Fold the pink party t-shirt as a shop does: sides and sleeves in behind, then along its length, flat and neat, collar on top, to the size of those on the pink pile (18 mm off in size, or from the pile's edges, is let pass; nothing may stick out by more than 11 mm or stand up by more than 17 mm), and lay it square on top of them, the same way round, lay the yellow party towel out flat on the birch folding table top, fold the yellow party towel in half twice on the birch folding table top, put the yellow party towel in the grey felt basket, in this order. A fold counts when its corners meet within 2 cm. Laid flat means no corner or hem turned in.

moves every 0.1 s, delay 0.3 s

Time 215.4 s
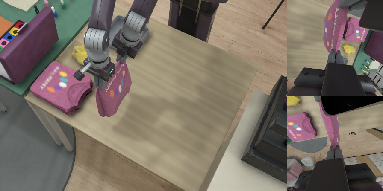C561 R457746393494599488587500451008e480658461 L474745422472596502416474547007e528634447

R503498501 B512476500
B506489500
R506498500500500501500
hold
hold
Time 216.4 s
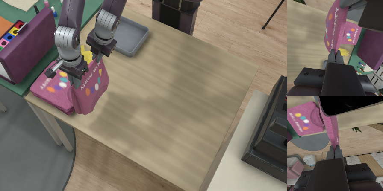C561 R437746394493599488587500451008e456658462 L454744424471596502416474547007e503634449

hold
hold
hold
hold
hold
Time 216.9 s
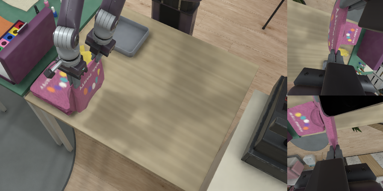C561 R437746394493599488587500451008e456658462 L454744424471596502416474547007e503634449

hold
hold
hold
hold
hold
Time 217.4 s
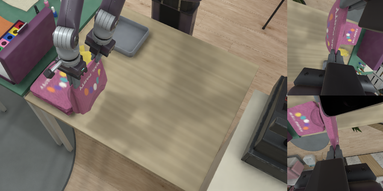C561 R437746394493599488587500451008e456658462 L453744423472596502416474547007e503634449

hold
hold
hold
hold
hold
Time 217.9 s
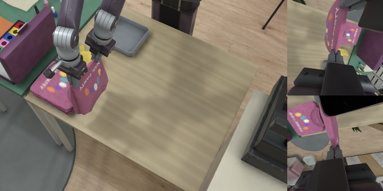C561 R437746394493599488587500451008e456658462 L453744423472596502416474547007e503634449

hold
hold
hold
hold
hold
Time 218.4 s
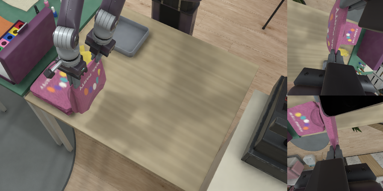C561 R437746394493599488587500451008e456658462 L453744423471596502416474547007e503634449

hold
R501501501 L501502501
R501508501e499511499 L501508501e499510499
R500516501e499519499 L501516501e499518499
R500524502e499525499 L501523501e499524499
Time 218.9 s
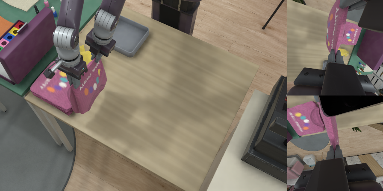C561 R437746394493599488587500451008e456658462 L453744423471596502416474547007e503634449

R500524501e499526499 L500525501e498525498
R501522501e500525499 L501522501e499524499
R501520501e500524500 L501521501e500523499
R501521502e500525500 L501521502e500524499
R501520501e499524500 L501521502e500523499
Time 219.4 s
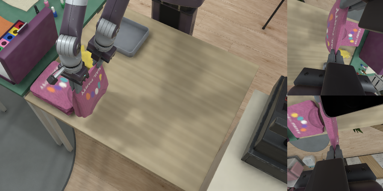C561 R437757394493599488587500451008e456667462 L453755423472596502415474547007e503643448

R501517501e500522500 L501517501e501521500
R501512501e500517500 L501512501e502516501
L501504501
hold
hold
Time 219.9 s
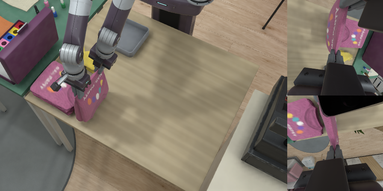C561 R437767394493599488587500451008e456678462 L453766423471596502416474547007e503654448

hold
hold
hold
hold
hold
hold
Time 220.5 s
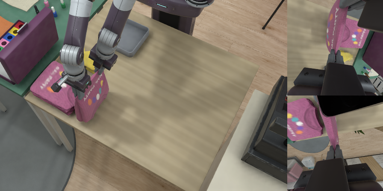C561 R437768394493599488587500451008e456680462 L453766423472596502416474547007e504656449

R497496504 L497497503
R493493506500500501500 L494494505500500501500
R491492507 L492493507501500502500
R491492508 L491492508501500503500
R490493508501500501500 L490493508
R488493508 L489493508501500502500
R487494509 L488494508501500503500
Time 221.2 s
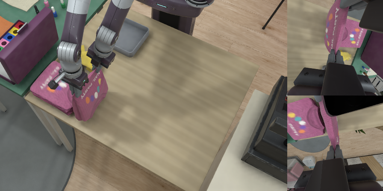C561 R434766396493599488587501451008e455677463 L451764425470595502416472547007e503655450

R487495510500500502500 L487495509501500503500
R486496510 L486497510501500503500
R485498510501500502500 L485498510501500503500
R484499511501500502500 L484499510501499504500
R483501511501500503500 L483500511502499505500
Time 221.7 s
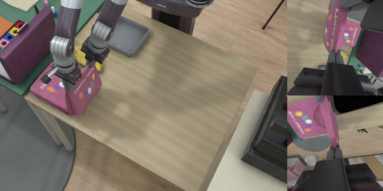C561 R427763400491599489587503451008e452673465 L444761429466594504417468547007e502654452

R483501511 L483501511502500505500
R483502512500500503500 L483502511502500505500
R482502512501500503500 L482502511502500505500
R483504512501499503500 L483504511502499505500
R483508511501499503500 L483508511502499505500
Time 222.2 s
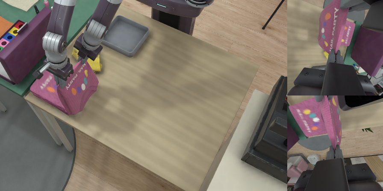C561 R418764405487599490587506451008e448672467 L435762434460591506420462546007e499657454

R483512511502500503500 L484511511502500505500
R484515510502500503500 L484515510502500505500
R484517510502500504500 L484517510503500505500
R485518509501500504500 L485519510503500504500
R486518509501500503500 L486518509502500504500
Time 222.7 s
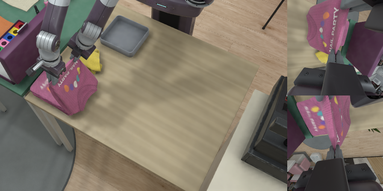C561 R409768411483598492587511451008e444673469 L425767440453588509423454544007e494663456

R486516509501500503500 L487516509502499504500
R486514509502500504500 L487514509502499504500
R488513509 L487513508502500504500
R488512508501500503500 L488513507501500504500
R488512508501500503500 L489512507501500504500
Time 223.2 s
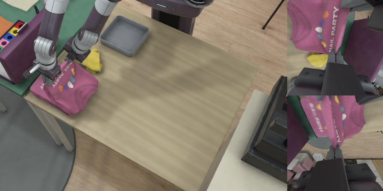C561 R400778415478597495586517451008e440680469 L417776444447584512426447541007e489674457

R489511507501500503500 L490511507501500503500
R491510507501500503500 L491510507502500503500
R492509506502500503500 L491509507
R492508506502500503500 L492508506501500503500
R493507505 L493507504501500503500
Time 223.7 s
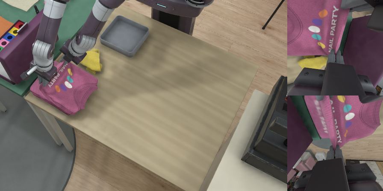C561 R393785419473596497585522452008e437685469 L410783448443581514429443540007e486684458

R496503503500499502500 L497505503
hold
R502499501500500501500
hold
hold
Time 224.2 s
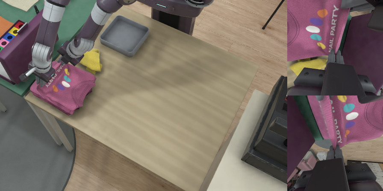C561 R390789421470595499584526453007e435689469 L406787450441579516430440539007e485690459

hold
R498501502 L499501502
R496503503501500501500 L497503504501500501500
R495505504501500502500 L495505505501500502500
R494506505501500502500 L494506505501500503500
R493507505501500502500 L493507505
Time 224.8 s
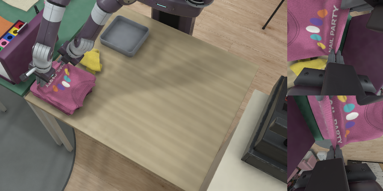C561 R389789421470595499584526452007e435690469 L406787451441579516430440539007e484691459

R493508505501500502500 L493508505501500502500
R492508506501500503500 L492508505501500503500
R492509506501500503500 L492509506502500503500
R491509506501500503500 L493509506
R492510506 L492509506501499503500
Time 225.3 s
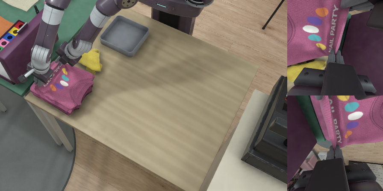C561 R385793423468595501583529453007e433694469 L402791453439577517432438539007e483697461

R492509505501500502500 L492509506
R493509506501500502500 L493510506501500502500
R493509505501500502500 L493509505501500502500
R493509505500500502500 L494509505501500502500
R494508505500500502500 L494508505501500502500
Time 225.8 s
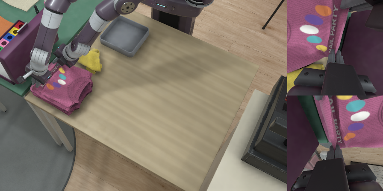C561 R381799426465593503582532453007e431700470 L397797456436575518434434537007e482706462

R494507504 L495508504
R495506504501499502500 L496507504
R496505503 L497505503500500502500
L499503502
hold
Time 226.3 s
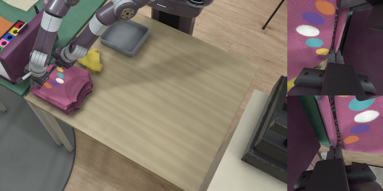C561 R377804429462593503581535453007e430706471 L393802458434573519436433536007e482715464

hold
hold
L502500502501500500500
R500498501500501500500 L501499502501500499500
R499497502 L500498502
R498497502500500500509 L500497502500500500514
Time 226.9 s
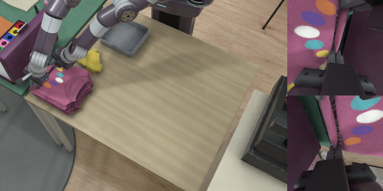C561 R375805429461592504581536454007e429708472 L392804459433572519437432536007e482718464

R498497503 L499496503500500500509
R498496503500500500514 L499495502500500500503
R498495503 L499494502
R498495503500500501508 L499493502500499501508
R498496503 L499494502
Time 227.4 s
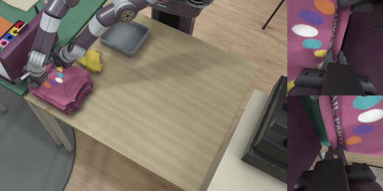C561 R374805430462592504581535454017e429708472 L391803459434573520436432536020e482718465

R498496503500500500508 L499495502500500500508
R499496502 L500496502
L502497501
L502497500
hold
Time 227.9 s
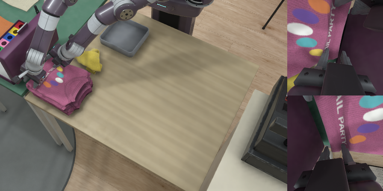C561 R372803431462592504581536454040e427706473 L389801460434572520436432536040e481717465

hold
hold
hold
L503498501
hold
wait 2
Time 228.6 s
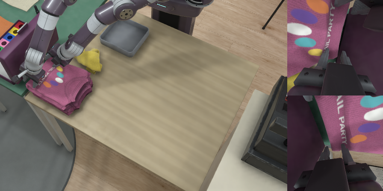C561 R372803431462592504581536454040e427706473 L389800460434573520436432536040e481717465

R502494501 L503494500
R502490501 L503490500
R502486500 L503486500
R502486500 L504486500
R502485500 L504485500
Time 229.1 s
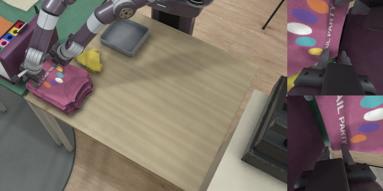C561 R372802431462592504581536454040e427705473 L390799460434572520436432536040e481715465

R504485500 L506485500500500499500
R506483499499501499500 L510485499498500497500
R509483497498502497500 L515484498497500495500
R512481495497503497500 L522484497496500493500
R515481494497503497500 L528484497496500492500
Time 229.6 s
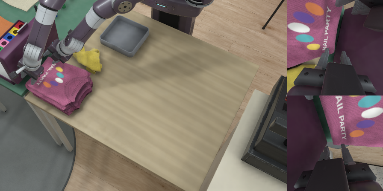C561 R373795431462592504581535454040e428699473 L391792460434573519435433536040e480707465

R519481492497503497500 L533484497496500492500
R521483492497503496500 L536485497495501492500
R521484492497503496500 L535486498495501492500
R521486492497502496500 L532487500496500492500
R520488492497503496500 L528489502495500492500
